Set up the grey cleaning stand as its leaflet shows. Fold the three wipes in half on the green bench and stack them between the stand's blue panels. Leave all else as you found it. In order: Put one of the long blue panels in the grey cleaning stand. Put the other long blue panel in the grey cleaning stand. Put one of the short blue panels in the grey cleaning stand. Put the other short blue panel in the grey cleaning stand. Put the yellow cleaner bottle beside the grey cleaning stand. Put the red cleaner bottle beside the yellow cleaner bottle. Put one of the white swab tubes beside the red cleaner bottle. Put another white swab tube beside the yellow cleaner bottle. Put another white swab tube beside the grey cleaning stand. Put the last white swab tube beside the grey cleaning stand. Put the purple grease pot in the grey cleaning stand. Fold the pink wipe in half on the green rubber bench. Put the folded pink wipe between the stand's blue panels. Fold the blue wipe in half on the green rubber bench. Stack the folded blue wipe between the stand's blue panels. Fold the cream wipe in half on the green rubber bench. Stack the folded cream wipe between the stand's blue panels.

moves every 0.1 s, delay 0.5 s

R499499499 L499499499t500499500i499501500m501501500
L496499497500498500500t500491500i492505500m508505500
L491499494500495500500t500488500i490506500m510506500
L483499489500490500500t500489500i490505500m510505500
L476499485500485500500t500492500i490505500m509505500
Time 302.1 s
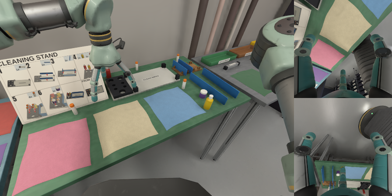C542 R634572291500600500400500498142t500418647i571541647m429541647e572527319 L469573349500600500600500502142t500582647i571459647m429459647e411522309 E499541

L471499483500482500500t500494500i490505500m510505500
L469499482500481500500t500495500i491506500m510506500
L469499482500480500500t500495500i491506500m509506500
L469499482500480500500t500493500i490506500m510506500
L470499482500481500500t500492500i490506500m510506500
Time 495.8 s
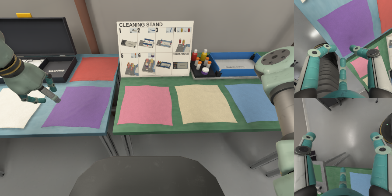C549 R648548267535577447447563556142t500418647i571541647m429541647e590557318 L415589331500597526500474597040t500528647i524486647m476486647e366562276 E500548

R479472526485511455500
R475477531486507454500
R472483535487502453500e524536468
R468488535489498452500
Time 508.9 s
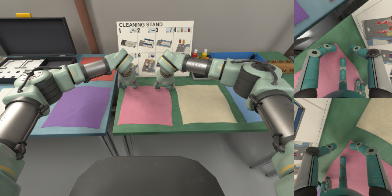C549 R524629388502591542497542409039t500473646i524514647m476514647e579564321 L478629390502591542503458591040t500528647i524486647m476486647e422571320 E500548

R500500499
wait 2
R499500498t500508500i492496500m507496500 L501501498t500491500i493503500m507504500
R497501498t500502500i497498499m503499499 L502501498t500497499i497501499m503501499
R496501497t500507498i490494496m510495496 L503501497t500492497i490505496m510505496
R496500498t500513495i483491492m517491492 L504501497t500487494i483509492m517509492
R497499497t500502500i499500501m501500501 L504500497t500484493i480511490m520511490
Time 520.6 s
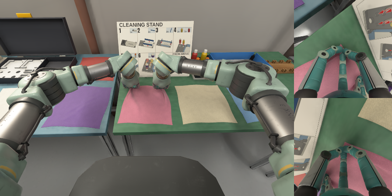C549 R520630386502591542497542409000t500496648i507502648m496505648e576564321 L482630388503591542503458590000t500506648i512498648m496497647e424571320 E500548

R500490493 L500491493
Rt500502498i494499498m503496498 L500494495
Rt500501498i496500498m502497498
Rt500500498i496501498m501498498 L500498498
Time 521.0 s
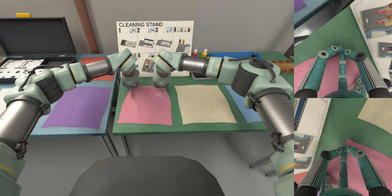C549 R520625385501591542497542409000t500496648i507502648m496505648e578562321 L482626386502591542503458590000t500506648i512498648m496497647e423568321 E500548

Rt500502498i494500497m504497497
Rt500505497i492498496m506496496
hold
hold
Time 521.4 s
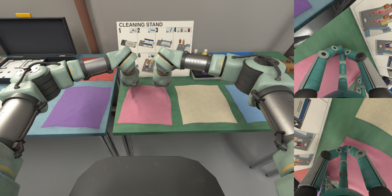C549 R520623383501591542497542409000t500494648i508503648m495505648e578560321 L482623384502591542504458591000t500506648i512498648m496497647e422567321 E500548

R500498500500500501500t500502498i495499497m504498497
R500498501t500491500i504505499m494503499
R501499502t500481500i514511500m484509500
R501499503500500501500t500481500i517512500m481511500
R501499504t500485500m486508500
R501498504t500493500i507504500
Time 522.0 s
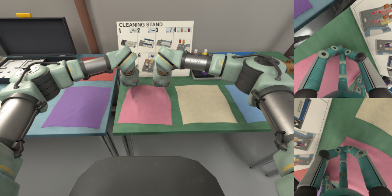C549 R520623383501591542497542409000t500494647i508503647m494505647e578560321 L482623384502591542504458591000t500506648i512498648m496497647e422567321 E500548

R500499504
R500499504i501500500m499500500
R500499505
R501499504t500501500i500499500m500499500
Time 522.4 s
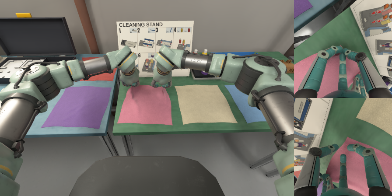C549 R520623385500591542497542409039t500472646i524515647m477514647e578560321 L482623384502591542504458591000t500506648i512498648m496497647e422567321 E500548

R501500503
R500501502
R500502501
R500504500
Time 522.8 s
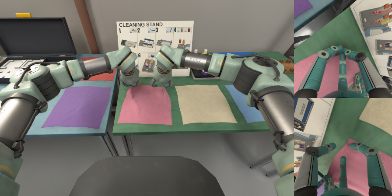C549 R520623387500591542497542409042t500471647i525515647m476515647e577561321 L482623384502591542504458591000t500506648i512498648m496497647e422567321 E500548

R500505499
R500507498
R500507498
R500507499
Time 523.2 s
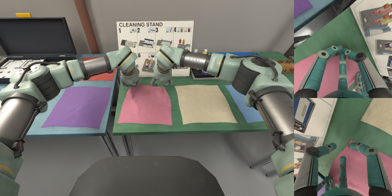C549 R520624388500591542497542409041t500472647i525514647m476514647e577561322 L482623384502591542504458591000t500506648i512498648m496497647e422567320 E500548

R500506499
R500506499
R500505498
R500503498
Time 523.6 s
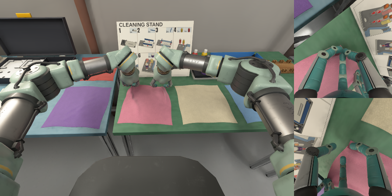C549 R520626388500591542497542409041t500472647i525514647m476514647e576563321 L482623384502591542504458591000t500506648i512498648m496497647e422567320 E500548

R500501498
hold
Ri499501500
hold
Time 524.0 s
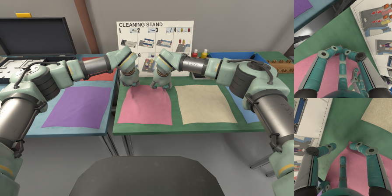C549 R520629388500591542497542409041t500472647i525514647m476514647e576565321 L482623384502591542504458591000t500506648i512498648m496497647e422567321 E500548

hold
R499501499t500505500i495498500m504498500
R497502498
R496503497t500505500m505498500
R496503497t500505500i495499500m504498500
R497503497t500505500i495499500m504498500
R496503498t500505500i495500500m504498500
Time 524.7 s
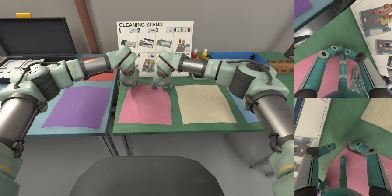C549 R520629388500591542497542409039t500473647i524513646m476514647e576565322 L482623384502591542504458591000t500506648i512498648m496497647e422567321 E500548

R496503498t500505500i494500500m504498500
R496503498t500505500
R496502497t500505500i495501500m503499501
R496502497t500505500i494501500m503499501
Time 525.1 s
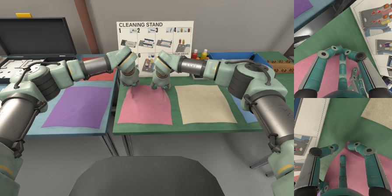C549 R519630388500591542497542409027t500480647i521509646m481510646e575565322 L482623385502591542504458591000t500506648i512498648m496497647e422567321 E500548

R496502497t500505500i495501500m503499501
R496502497t500505500i495501501m503498501
R496502497t500505500i495500501m503498501
Rt500505500i494500500m503498501
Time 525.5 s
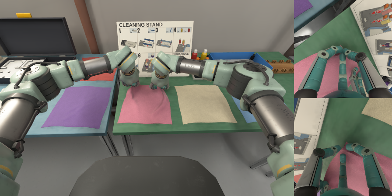C549 R518630387500591542497542409016t500486647i517506646m486508646e574566322 L482623385502591542504458591000t500506648i512498648m496497647e422567321 E500548

R497503498t500505500i493501500m504498500
Rt500506500i493500500m504498500
Rt500506499i493500499m504498500
Ri497503499m505498500
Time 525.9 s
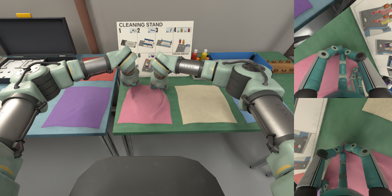C549 R517630387500591542497542409007t500492647i514504647m490505646e574566322 L482623385502591542504458591000t500506648i512498648m496497647e422567321 E500548

Rm506497499
Rm506497499
Ri497501499m503498498
Rt500512494i489496495m509494494
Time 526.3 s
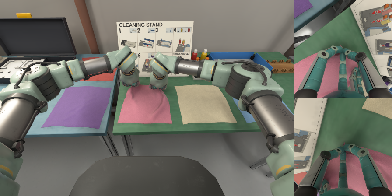C549 R516630387500591542497542409001t500495648i512502648m493504647e573566322 L482623385502591542504458591000t500506648i512498648m496497647e422567321 E500548

Rt500518490i482492490m517490488
Rt500521487i478490486m522487484
hold
hold
hold
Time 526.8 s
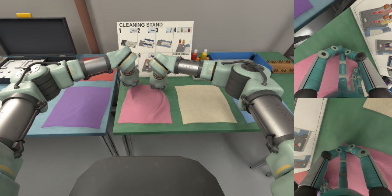C549 R516630387500591542497542409000t500494649i511504647m494504647e573566322 L482623385502591542504458591000t500506648i512498648m496497647e422567321 E500548

R502501499
R502499499
R502496499
R502493499
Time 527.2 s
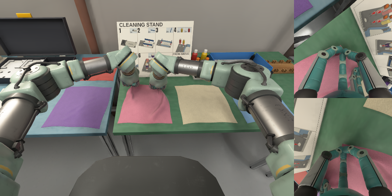C549 R515630386500591542497542409000t500495649i507502645m496504647e573566322 L482623385502591542504458591000t500506648i512498648m496497647e422567321 E500548

R501489498
R500487497
R500486495501500499500
R500486493
R500487493500500499500
R500489494
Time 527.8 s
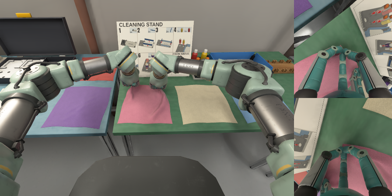C549 R516629386500591542497542409000t500496648i507503645m496505647e574564322 L482623384502591542504458591000t500506648i512498648m496497647e422567320 E500548

hold
hold
hold
hold
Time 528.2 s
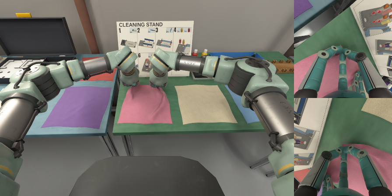C549 R516624385501590543497543410000t500496648i507503645m496505647e575561322 L482623384502591542504458591000t500506648i512498648m496497647e422567321 E500548

hold
R500494495 L500494496
R500489491 L500489492
R500482486 L499482487
R500479482 L499479482
R500478479 L499478479
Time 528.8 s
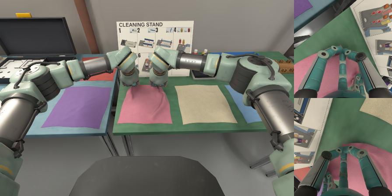C549 R516623384501591542497542409000t500496648i507503645m496505647e575560322 L482623384502591542504458591000t500506648i512498648m496497647e422567321 E500548

R499479478 L500479478
R500480477 L500480476
R500481475 L500480475
R500482473 L500481473
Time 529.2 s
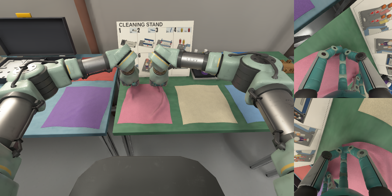C549 R516619381501591542497542409000t500496648i507503645m496505647e577557322 L482620382502591542504458591000t500506648i512498648m496497647e420564320 E500548

R499483472 L499483473
R499485472 L499486472
R499488472 L499489471
R499494472 L499493471
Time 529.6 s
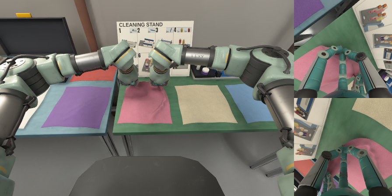C549 R516612373501591542497542409000t500496648i507503645m496505647e580552321 L482612374502591542504457590000t500506648i512498648m496497647e416559320 E500548

R500499471 L500498471
R500504471 L500504471
R500507470 L500508471
R499511470 L499512470
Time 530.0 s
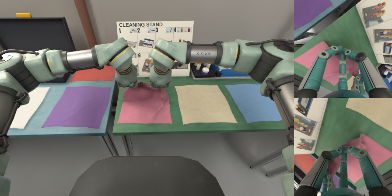C549 R515607364501591542497542409000t500496648i507503645m496505647e582548320 L482607365502590543504457590000t500506648i512498648m496497647e413555319 E500548

R499514470 L499514471e499504499
R499515473e499509502 L499514473e499501500
R499515475e496509501 L499514475e499501499
R499512479t500512492i489495494m513490491e496508502 L500512478e501505500
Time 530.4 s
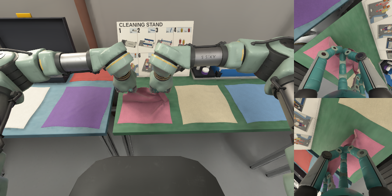C549 R515607354501591542497542409000t500496648i507503645m496505647e584547320 L481607355502591542504457590000t500506648i512498648m496497647e411555318 E500548

R500513480t500511492 L500514479
R500514481t500512492i487494493m515489490 L500514481
R500512483t500515490i484493490m518488487 L500512483e503506500
R499513484t500509495i492498496m509493494 L500513484e503500501
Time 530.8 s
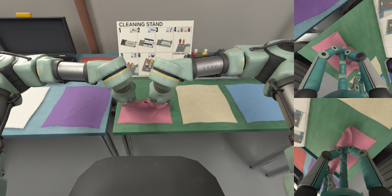C549 R515612344501591542497542409000t500496648i507503645m496505647e583549320 L481612345502591542504458590000t500506648i512498648m496497647e410555317 E500548

R499514485t500504497i498501499m504497497e495505502 L500514485
R500516486i498502499e494503502 L500515487
R500514488 L500514489
R500511491 L500511491e503505500
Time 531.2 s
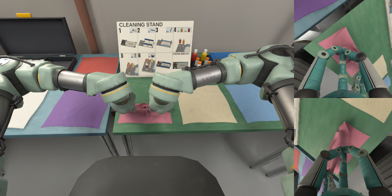C549 R514617337501591542497542409000t500494648i507502645m495504647e582553321 L481617338502591542504458590000t500506648i512498648m496497647e410558317 E500548

R500508494t500504497 L500509493e503502500
R500504496 Le502499500
hold
R500500499t500504498m504497498
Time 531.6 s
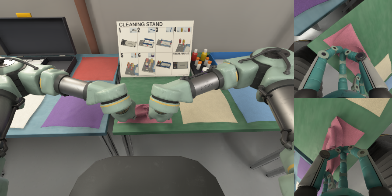C549 R514622333501591542497542409000t500494647i508503645m495505647e580553321 L481622333502591542504458591000t500506648i512498648m496497647e411559318 E500548

hold
Ri497500499m504498498 L500499499
hold
hold
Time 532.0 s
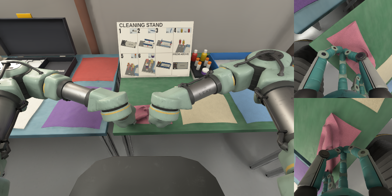C549 R514626331501591542497542409000t500493647i508503645m495505647e579556322 L481627331502591542504458591000t500506648i512498648m496497647e412561318 E500548

hold
R501494499
R501488500t500496499i503503500m497502499
R502481501t500482501i513509502m485509501
R504478503t500473500i520513502m477513501
